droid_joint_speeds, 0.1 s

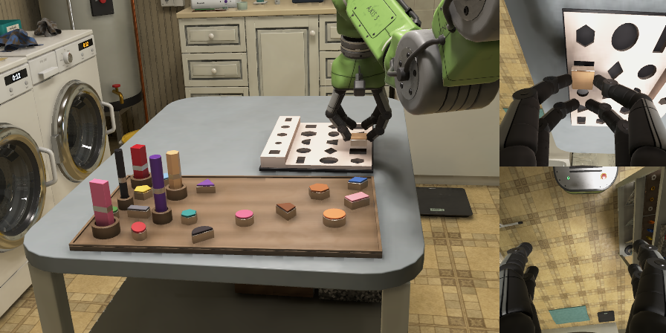R joints -29 -37 89 60 122 145 61, 388 -28 127, 0 0 -100, 0 100 0, 126, tips 18 -74 147, 18 74 147, -18 74 147, -18 -74 147. L joints 29 0 39 69 45 -118 -69, 518 419 52, 23 3 -97, -17 99 -1, 25, tips 18 20 147, 18 -21 147, -18 -12 145, -18 12 145. Torso joints 786. Base. Camera -523 235 401, 87 33 -37, 34 -94 -5

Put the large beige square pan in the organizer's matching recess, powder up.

[0.00, 0.01, 0.00, -0.01, 0.00, 0.00, 0.00, 0.00, 0.000, 0.000, 0.000, 0.000, 0.000, 0.000, 0.000, 0.000, 0.000, 0.000, 0.000, 0.000, -0.09, 0.53, -0.17, -0.70, 0.02, -0.31, 0.16, 0.92, 0.000, 0.000, 0.000, 0.000, 0.000, 0.000, 0.000, 0.000, 0.000, 0.000, 0.000, 0.000, 0.000, 0.000, 0.000, 0.00]
